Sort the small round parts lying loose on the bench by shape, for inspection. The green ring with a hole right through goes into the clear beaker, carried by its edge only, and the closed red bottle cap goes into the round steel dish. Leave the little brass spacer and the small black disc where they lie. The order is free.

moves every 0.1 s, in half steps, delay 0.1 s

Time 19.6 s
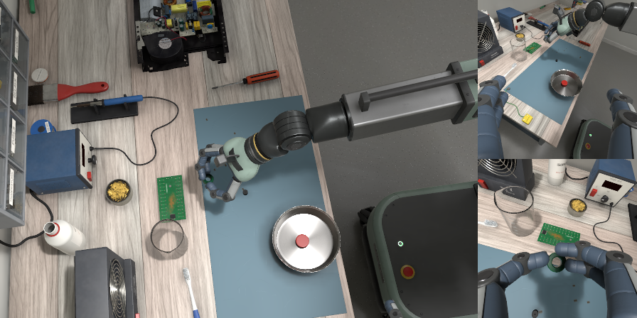C568 R478745333427566483461480590012t500482630i512506630m488516631e549702349 L546707255459552575583487555126t500575645i512426647m488426647e591677224

R418492388499486519500
R425498396498490513500
R434504407498492509500
R446510425
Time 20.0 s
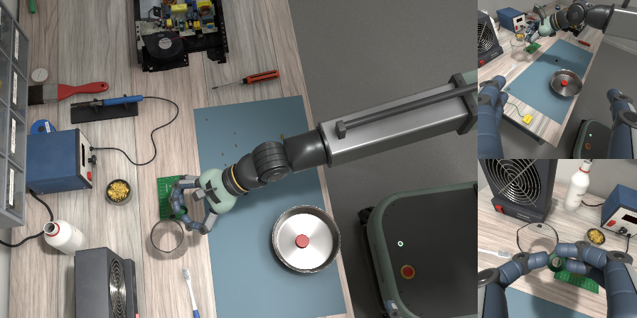C568 R466744315423559477456477587012t500482630i512505629m488516631e538705337 L546707255459552575583487555126t500575645i512426647m488426647e591677224

R459512445
R476510465
hold
hold
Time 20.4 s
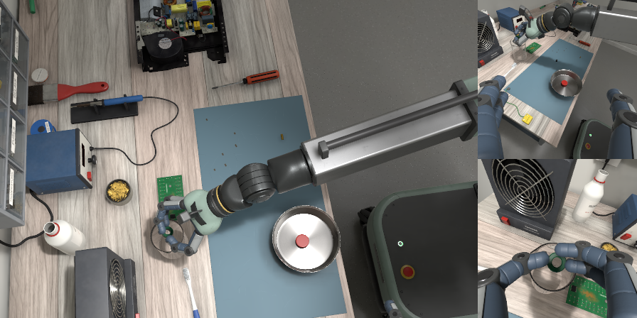C568 R459746306422558475455476586012t500482630i512505629m488516631e531708328 L546707255459552575583487555126t500575645i512426647m488426647e591677224

hold
hold
R499506502
R499512502t500501499m500497498
Rt500501500m500499500
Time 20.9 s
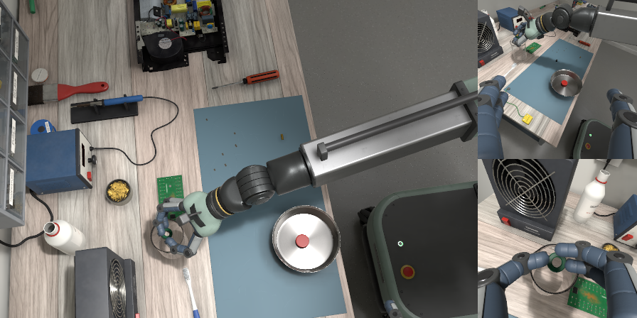C568 R459747305422558475455476586012t500482630i512505629m488516631e530708328 L546707255459552575583487555126t500575645i512426647m488426647e591677224

R499506502t500499500i500501500m500501500
Rt500497500i500504500m500503500
Rt500495500i500506500m500505500
Rt500492500i500515501m500508500
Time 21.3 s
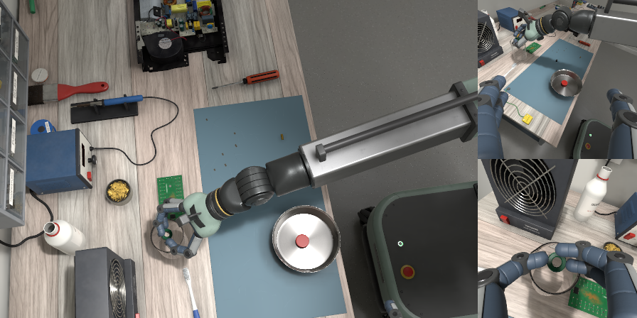C568 R459748305422558475455476586016t500480630i512507629m488518631e530709328 L546707255459552575583487555126t500575645i512426647m488426647e591677224

Rt500497500m500504500
hold
Rt500502499
Ri500502500
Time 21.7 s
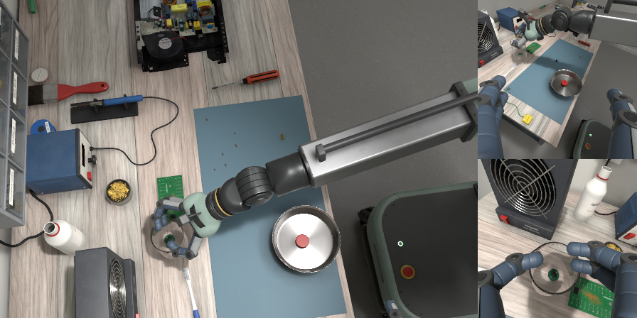C568 R459748305422558475455476586029t500475630i512520630m488523631e530709328 L546707255459552575583487555126t500575645i512426647m488426647e591677224

R502494501t500501500
R503476502
R509454504t500494500i500507500m500505499
R524424508t500488504i500518511m500517510
